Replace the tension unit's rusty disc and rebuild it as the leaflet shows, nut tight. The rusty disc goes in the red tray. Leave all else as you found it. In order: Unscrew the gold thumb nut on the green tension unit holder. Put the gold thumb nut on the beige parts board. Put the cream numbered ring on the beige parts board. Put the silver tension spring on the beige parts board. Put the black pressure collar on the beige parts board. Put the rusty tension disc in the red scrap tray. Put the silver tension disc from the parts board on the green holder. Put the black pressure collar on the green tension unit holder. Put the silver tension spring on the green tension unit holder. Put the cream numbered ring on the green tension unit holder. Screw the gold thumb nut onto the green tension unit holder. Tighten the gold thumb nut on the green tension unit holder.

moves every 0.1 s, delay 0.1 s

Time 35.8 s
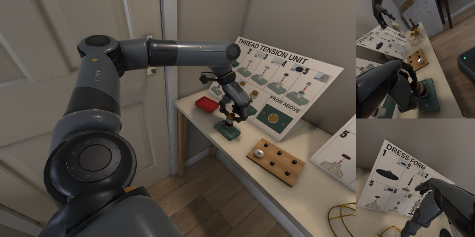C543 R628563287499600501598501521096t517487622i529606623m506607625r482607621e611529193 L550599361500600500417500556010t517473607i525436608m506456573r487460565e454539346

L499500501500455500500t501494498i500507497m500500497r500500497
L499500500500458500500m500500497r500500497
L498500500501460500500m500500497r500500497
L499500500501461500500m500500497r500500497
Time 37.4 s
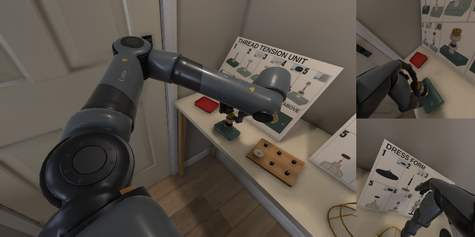C543 R628564287499600500598501521096t517487622i529606623m506607625r482607621e611529193 L549598360500600500552500415011t518473608i526435609m506455564r487458557e471540348

Lt500502500i500497500
Lt499502500
Lt499502499
R500500499
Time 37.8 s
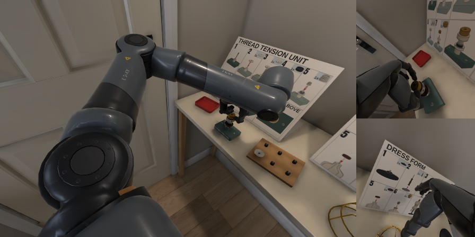C543 R628563287499600501598500521096t517487622i529606623m506607625r482607621e611529193 L549598360500600500556500417016t518476608i526432609m506455564r487459557e474539348

L501499499500502500500t500503499i500497500
L501499499500511499500t500503500i500496500m500501505r500501504
L501500500500523499500m500501507r500501505
L500500501499538499500m500501507r500501506
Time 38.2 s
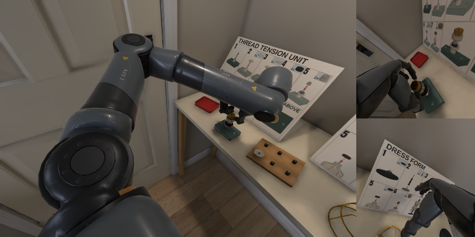C543 R628563287499600501598501521096t517487622i529606623m506607625r482607621e611529193 L549598360500600500546500411020t518479607i526429609m506456567r487459559e472538348

L500500500499549499500m500500505r500500506
L500500500500553499500m500500504e451494491
L501500500500553499500
L501499499499554499500r500500501
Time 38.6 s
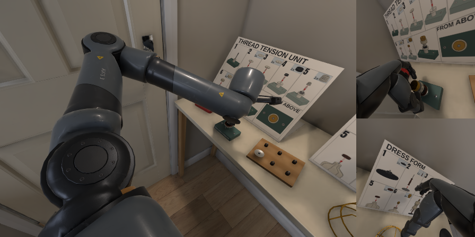C543 R628563287499600501598501521096t517487622i529606623m506607625r482607621e611529193 L550599361500600500475500403021t518480607i526428609m506456574r487460566e456537346

R500500501 L500499499499553499500
R500500501 L500499501500549498500
L501499501499545498500
L501500501499541499500i500501500
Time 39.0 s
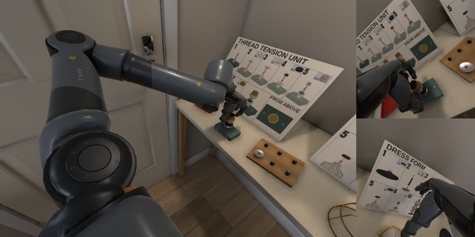C543 R628563287499600501598500521096t517487622i529606623m506607625r482607621e611529193 L550599361499600501415499447021t518480607i526428609m506456575r487460566e441535340

L501499501499539499500t500497500i500503499m500500499r500500499
L501499501499539499500t500500501i500501500m500500501r500500501
L501499500499539499500t500497500i500502499m500500499r500500499e516499507
L501499500500541500500i500501500m500500501r500500501
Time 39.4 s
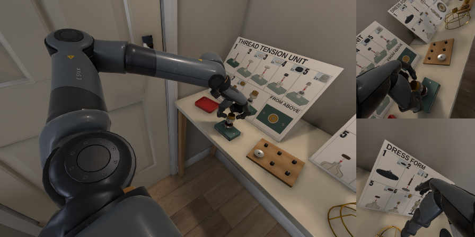C543 R628563287499600501598500521096t517487622i529606623m506607625r482607621e611529193 L550599361500600500400500505019t518478608i526430609m506456575r487460567e441534340

L501499499500544500500t500499500m500500499r500500499e526513513
L501500498499549500500t500497499i500504499m500500498r500500498
L501500499498549500500t500496500i500504500m500500501r500500501
L501499499498539500500i500504501m500500501r500500501
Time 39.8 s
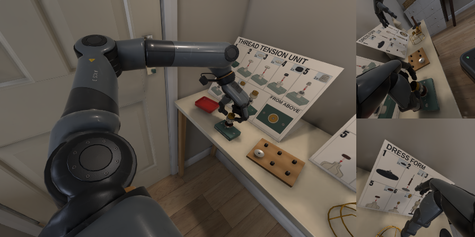C543 R628563287500600501598500521096t517487622i529606623m506607625r482607621e611529193 L551598361501600501426500568015t518476607i526433608m506456573r487460565e452538345

L500500499499526501500t500500501i500503501e525506505
L500499499500515501500t500503500i500504500
Lt500500499i500501500
L500500500500491501500t500496499i500502499m500500498r500500498
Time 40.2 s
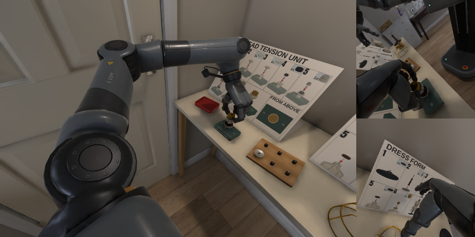C543 R628563287499600501598500521096t517487622i529606623m506607625r482607621e611529193 L551598360501600500453500588013t518476608i525437609m506456575r487460567e463542348

L499500500500476501500t500495499i500502498m500500497r500500497
L499500500501461500500t500498500i500501499m500500497
L499500500501452500500t500497499i500503499m500500497r500500497
L499500500500452500500m500500497r500500497e466484486
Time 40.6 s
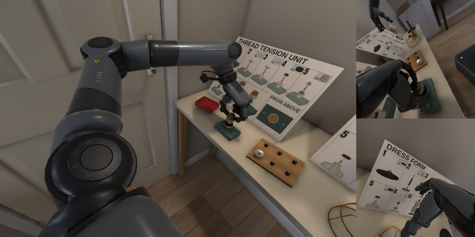C543 R628563287499600500598501521096t517487622i529606623m506607625r482607621e611529193 L551598361500600501420499561011t517473607i525437608m506456572r487460564e455540346

L499501500500454500500t501497499i500505499m500500497
L499500500500457500500t501496499m500500497r500500497
L499500500500460500500i499506498m500500497
L499501500501461500500t501495498i499507497m500500497r500499497
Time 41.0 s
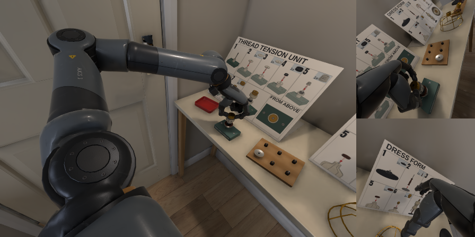C543 R628563287499600501598501521096t517487622i529606623m506607625r482607621e611529193 L550598361499600500400499498010t517472607i525437609m506456568r487460560e442534341

L499500499501460500500m500500497
L499500499501459500500t502495498r500499498
L499501500501457500500m500499498r500499499
L498500500501452500500
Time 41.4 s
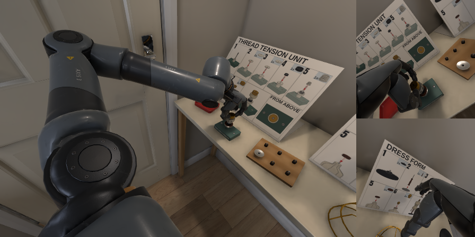C543 R628563287499600500598501521096t517487622i529606623m506607625r482607621e611529193 L550598361500600500419500441010t517472607i525436609m506456565r487459557e440535340

L498500499500448501500e532506514
L498500500500445501500
L498500500501445501500e547506514
L498500499501445502500
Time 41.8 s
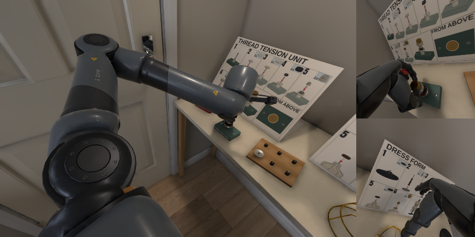C543 R628564287499600500598500521096t517487622i529606623m506607625r482607621e611529193 L550598361501600499485499401010t518472607i525436609m506455564r487458557e452538345

L498500499501449502500t500497499i499505498
L498500499501460502500t500499500i500501500e538502502
L498500499501473501500t500501500i500499500
L499500500500486501500t500501500i500498500e513496499
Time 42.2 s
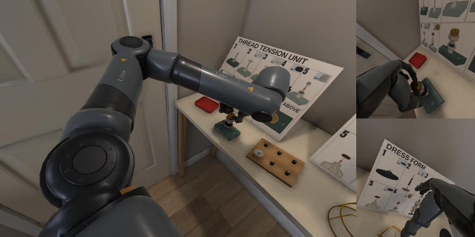C543 R628564287499600500598501521096t517487622i529606623m506607625r482607621e611529193 L549598360500600500550500414011t518473608i525436609m506455564r487458557e471540348

L499500500t500502500i500498500
L499500500500500500500t499503500i500497500
hold
L500500500500504500500t499504500i500497500
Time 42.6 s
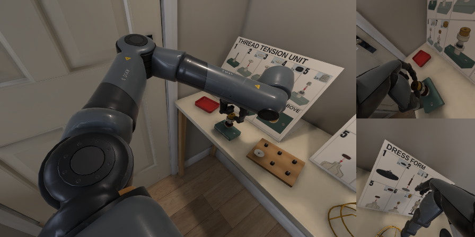C543 R628563287499600501598500521096t517487622i529606623m506607625r482607621e611529193 L549598360500600500557500418015t518476608i526433609m506455564r487458557e474539348

R500500499 L501500500500514500500t500504500i500495500m500501505r500501504
L501500501500526499500m500502507r500501505
L500500501500540499500t500501500m500501508r500501505
L500500500499550499500m500500506r500501505
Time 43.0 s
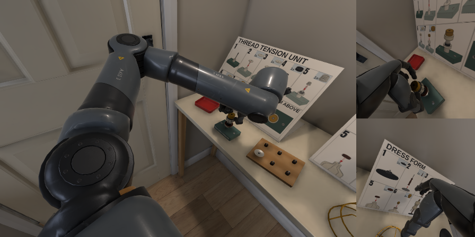C543 R628563287499600501598501521096t517487622i529606623m506607625r482607621e611529193 L550598361500600500531500405021t517480608i526428609m506457569r487459561e469538348

L500500500499554499500m500499504r500501505
L500500500500554499500e452491486
L501499499500555499500
L501498499499553499500m500500501
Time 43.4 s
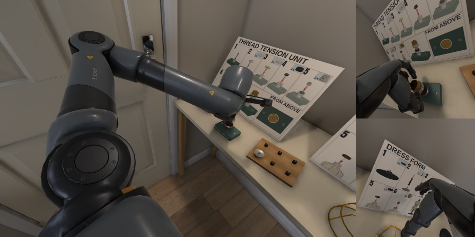C543 R628563287499600501598501521096t517487622i529606623m506607625r482607621e611529193 L550598361499600500453500412021t517480608i526428609m506456574r487460566e450536344

L500500500499548499500
L501499501499544498500t500499500i500501500
R500500501 L500499501499541498500i500502499
L500499502499539499500t500496499i500504498m500500498r500499498
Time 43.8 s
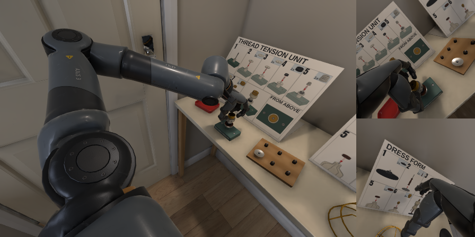C543 R628563287499600501598500521096t517487622i529606623m506607625r482607621e611529193 L550598361499600500407499464021t517479608i526428609m506456575r487460567e440534340

L501500501499538499500t500499500i500501500m500500499r500499500
L502499500500540499500i500500501m500500501
L501499499500542500500i500500501m500500501r500500501
L501499499499545500500t500497499i500504499m500500499r500500499
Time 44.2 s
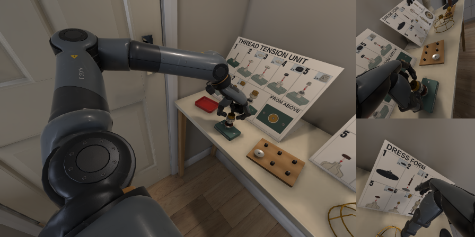C543 R628563287499600501598500521096t517487622i529606623m506607625r482607621e611529193 L550598361500600501403500523018t517478608i526430609m506456575r487459566e443534341

L501499499499550500500t500499500i500501500m500500501r500501500
L501499499499548500500t500498499i500502499m500500499
L501500499499537500500t500500501i500501501m500500501
L500500499499524500500t500496500i500505500
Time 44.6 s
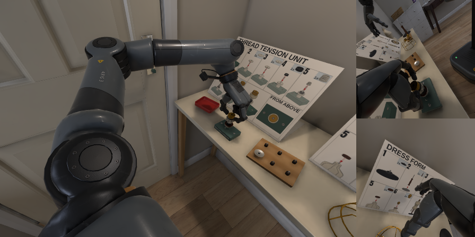C543 R628563287499600501598500521096t517487622i529606623m506607625r482607621e611529193 L551598361501600501440500580015t517476607i526432608m506456574r487460566e457540347

L499500500500513501500
L499500500500502501500t500496500i500505500
L500500500500488501500t500500499i500501500
L500500500500473501500t500498499i500502499m500500497r500499498
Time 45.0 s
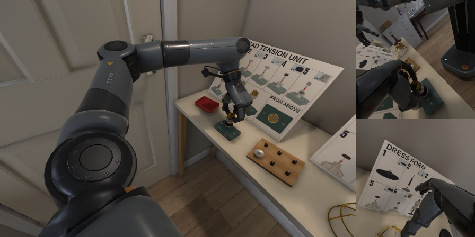C543 R628563287499600501598500521096t517487622i529606623m506607625r482607621e611529193 L551598360500600500451500587011t517473608i525437609m506456575r487460566e463542348

L499500500500458501500t501496499i500503498r500500497e465485490
L499500501501451500500t501496499m500500497r500500497
L499500501501453500500t501496499i500504498m500500497r500500497
L499500501500455500500i500505497m500500497r500500497
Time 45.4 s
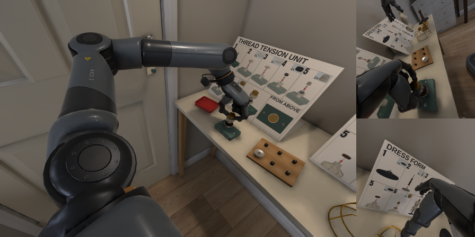C543 R628563287499600501598501521096t517487622i529606623m506607625r482607621e611529194 L550598361499600501409499541010t517473607i526436609m506456572r487460563e450537345

L499500501500458500500m500500497r500500497
L499500500501461499500m500500497r500500497
L499500500501462499500m500500497
L499499500501460500500t500495498i499507497m500500497r500499497
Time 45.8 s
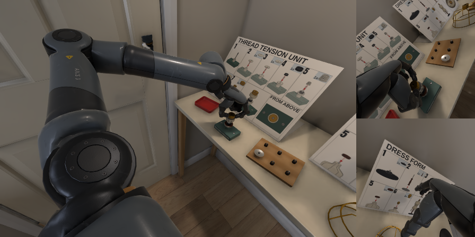C543 R628563287499600501598501521096t517487622i529606623m506607625r482607621e611529193 L550598361500600500402500481010t517472607i526436608m506456568r487460560e440534340

L498499500501458500500t501494498m500500497
L498500500501456500500m500500497
L498500500501451500500m500499498r500499499e522504511
L498500500501447501500
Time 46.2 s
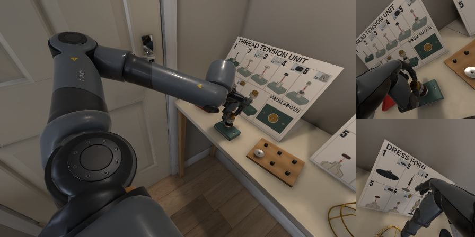C543 R628563287499600501598501521096t517487622i529606623m506607625r482607621e611529193 L550598361500600500433500425009t517471607i526435609m506456564r487459557e441536341

L498500500501445501500r500498499
L497500500501445501500e547506513
L497499500500446501500
L497499500500451502500t500497499i500504499
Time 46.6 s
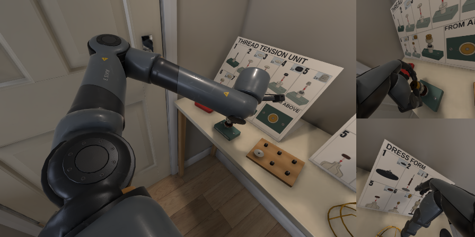C543 R628563287499600501598501521096t517487622i529606623m506607625r482607621e611529193 L549598361501600500510500400010t518472607i526436609m506455564r486457556e458538347

L498499500501462502500t500499500i500501500r500501500e535502502
L498499500501476501500t499500500i500498500
L498500500500489500500t499501500i500497500
L498500500500497500500t499502500i500497500
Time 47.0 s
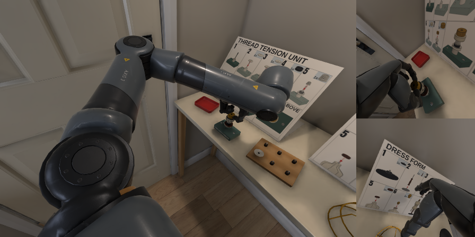C543 R628563287499600501598501521096t517487622i529606623m506607625r482607621e611529193 L549598360500600500556500417012t518473608i526435609m506455564r486458556e473540348

Lt500502500
Lt500502499i500498500
R500500499 L501500501500506500500t500505501i501496500m500500501r500500501
L502500501500517500500t500505499m500501505r500501505e489494499
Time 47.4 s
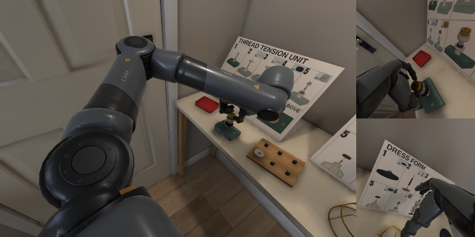C543 R628563287499600501598500521096t517487622i529606623m506607625r482607621e611529193 L549598360500600500556500417016t518476607i526432609m506455564r486458556e474540348

L501500500499530499500t500504500m500500506r500502508
L501500500499544499500t500501500i500498500m500500506r500502507
L500500500499553499500i500499500m500500506r500501505
L500500500500556499500m500501505r500500503
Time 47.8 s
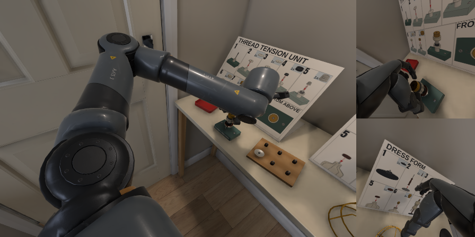C543 R628563287499600501598501521096t517487622i529606623m506607625r482607621e611529193 L550598361500600499507500400022t518480608i526428609m506456570r487460564e464538347

L500500500500556499500
L501500500499556499500e459490484
L501499500499554498500m500500501
L501498500499547498500
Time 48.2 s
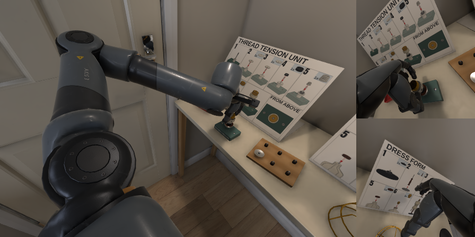C543 R628563287499600501598501521096t517487622i529606623m506607625r482607621e611529193 L550598361499600500430499429021t518480608i526428609m506457574r487460566e445536342

L501499501499541498500t500499500
R500500501 L501499501500540499500t500498500i500501500
L500500501500538499500t500496499i500504499m500500498r500500499
L500500501499538499500t500499500i500501500m500499500r500500501
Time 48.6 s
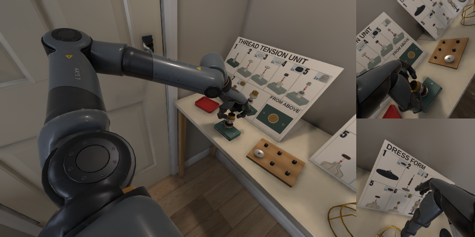C543 R628563287499600501598500521096t517487622i529606623m506607625r482607621e611529193 L550598361499600501401499485020t518479608i526429609m506456575r487460566e440534340

L501499500499540500500t500501500
L502499499499544500500t500501500i500501500m500500501r500500501
L501499499499546500500t500498499i500504499m500501499r500500499
L501499499499551500500t499500500i500501500m500501500r500500499
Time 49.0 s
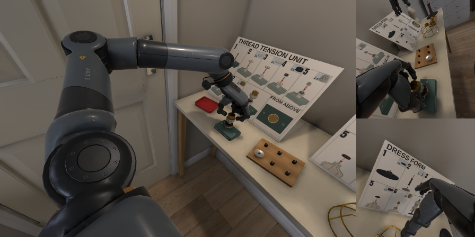C543 R628563287499600501598500521096t517487622i529606623m506607625r482607621e611529193 L551598361500600501411500545019t518478608i526430609m506456575r487460567e447536343

L500500499499550500500t500495500i500504500r500501500
L500500499499540500500t500493501i500504501m500500501r500500501
L500500499499526500500t500496500
L500500499500515501500t500501500i500505500
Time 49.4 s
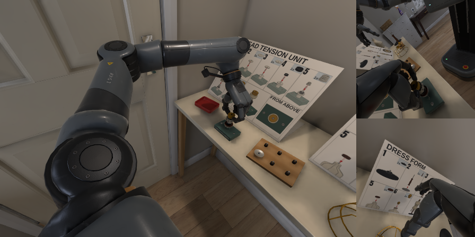C543 R628564287499600501598500521096t517487622i529606623m506607625r482607621e611529193 L551598361501600500456501590011t517473608i526435609m506457575r487460567e463542348

L500500500500504501500t500501499i500501499r500500499
L500500500500490501500t501497498i500503498m500500497r500500497
L499500501501476501500
L499500501501463501500t500497499m500500497r500500497e467487493
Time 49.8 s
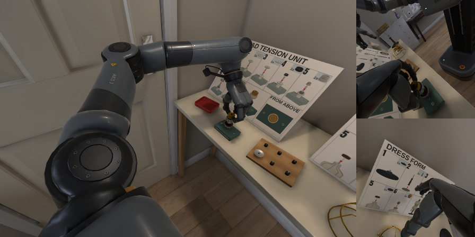C543 R628564287499600501598501521096t517487622i529606623m506607625r482607621e611529193 L551598360500600500454500589011t518474607i525437608m506456573r487460565e465543348

L499500500500454500500t500497499i500503499m500500497r500500497
L499500500500450500500i500504499m500500497r500500497
L499500500500451500500t501496499i500505499m500500497r500500497
L499500500501456500500i500506498m500500497r500500497
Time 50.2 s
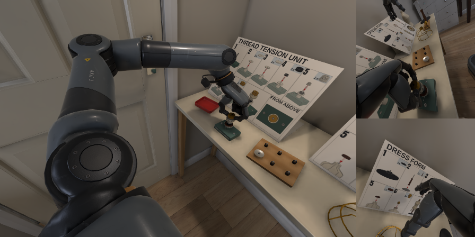C543 R628563287499600501598501521096t517487622i529606623m506607625r482607621e611529193 L551598361499600500408499539010t517472607i525436608m506456570r487460562e450538344

L499500500501459500500t501495499m500500497
L499500499500461500500t501495498i499507497m500500497r500499497
L499500499500462499500m500500497
L499500499501462499500
